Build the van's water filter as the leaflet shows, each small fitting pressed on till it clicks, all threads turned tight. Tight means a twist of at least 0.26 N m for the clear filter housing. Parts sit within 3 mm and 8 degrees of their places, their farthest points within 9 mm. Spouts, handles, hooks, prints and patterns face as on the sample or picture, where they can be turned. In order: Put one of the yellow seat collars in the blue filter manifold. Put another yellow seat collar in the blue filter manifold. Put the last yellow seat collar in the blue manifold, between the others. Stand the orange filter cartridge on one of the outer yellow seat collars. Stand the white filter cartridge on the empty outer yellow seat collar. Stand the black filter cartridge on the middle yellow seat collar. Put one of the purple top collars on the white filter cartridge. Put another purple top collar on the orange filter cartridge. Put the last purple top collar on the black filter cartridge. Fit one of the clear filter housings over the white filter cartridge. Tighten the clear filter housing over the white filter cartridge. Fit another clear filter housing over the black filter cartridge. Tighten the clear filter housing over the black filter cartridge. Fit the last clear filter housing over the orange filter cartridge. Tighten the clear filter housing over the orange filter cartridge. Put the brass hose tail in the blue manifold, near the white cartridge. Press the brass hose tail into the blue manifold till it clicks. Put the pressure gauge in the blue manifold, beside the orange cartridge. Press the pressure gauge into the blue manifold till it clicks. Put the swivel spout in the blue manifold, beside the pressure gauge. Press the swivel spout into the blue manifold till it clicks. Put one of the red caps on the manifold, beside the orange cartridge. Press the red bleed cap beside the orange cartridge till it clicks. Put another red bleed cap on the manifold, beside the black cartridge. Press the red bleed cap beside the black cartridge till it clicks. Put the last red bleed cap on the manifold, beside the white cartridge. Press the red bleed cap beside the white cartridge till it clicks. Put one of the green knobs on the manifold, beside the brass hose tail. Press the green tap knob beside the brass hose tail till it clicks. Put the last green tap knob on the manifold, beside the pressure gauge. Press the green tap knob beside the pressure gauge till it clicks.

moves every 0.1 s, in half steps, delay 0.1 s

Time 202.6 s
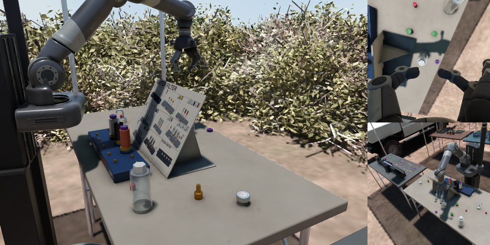C518 R510551614499600500575501567040t500467658i530624657m500531660r470623659e442466547

R572568479
R570568478
R568570480
R563572483500502498500
R552578487
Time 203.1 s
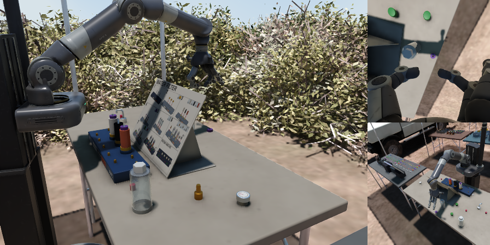C518 R529570608499600500575501566040t500467658i530624657m500531660r470623659e455483549

R537584490
R522592493
R509596498
R502600500
R500600500
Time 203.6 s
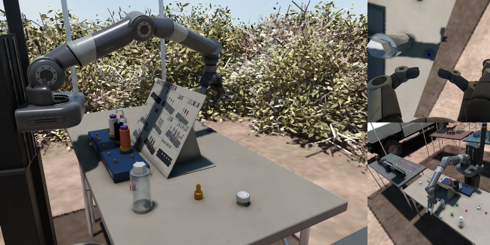C518 R536595606499600500576501565040t500467658i530624657m500531660r470623659e462497551

R500590500
R498574500
R498552500
R500534500e508520493
R500514500
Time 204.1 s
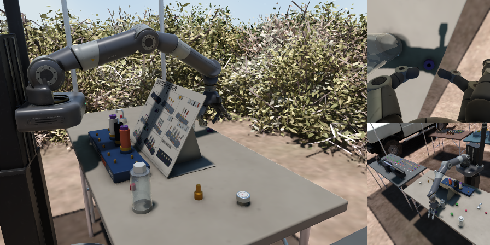C518 R536616606500600500576500565040t500467658i530624657m500531660r470623659e465507552

hold
hold
hold
R502512500
R500522500
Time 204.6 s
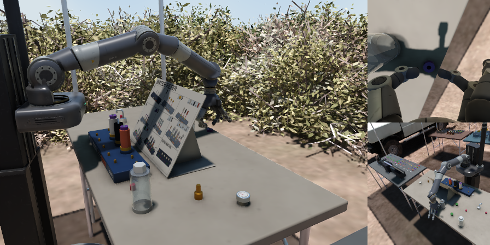C518 R536617607500600500576500565040t500467658i530624657m500531660r470623659e465508552

R500526500
R500522500
R500518500
R500514500
hold
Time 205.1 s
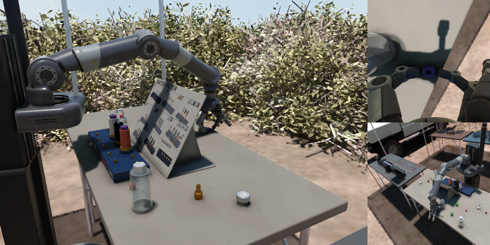C518 R536623607500600500576500565040t500467658i530624657m500531660r470623659e466512553

R500502498m500500501
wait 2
Rt500509501m500493501r500502498
Rt500512501m500489501
Rt500511500m500489500
Rt500501499i500499501m500497499r500501499
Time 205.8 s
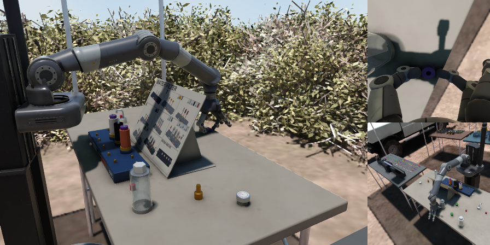C518 R536624606500600500576500565026t500475658i530624657m500524660r470622659e466511553

Rt500501497i500495505m500494496r500498502
Rt500503496i500493506m500491494r500494505
R500496500i500492506m500491496r500492506
R500482500t500506498i500492506m500490496r500492506
R500458500i500492506m500491497r500494504
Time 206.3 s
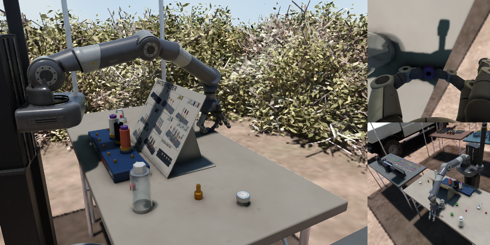C518 R536623607500600500576500565024t500475656i530616664m500522658r470613667e465510552

R498436500i500492505m500491497r500498501
R498416500t500507498i500492505m500490496
R500400498i500492505r500503498
R495396495i500492505m500489496
R486398489500502502500i500492504r500504497
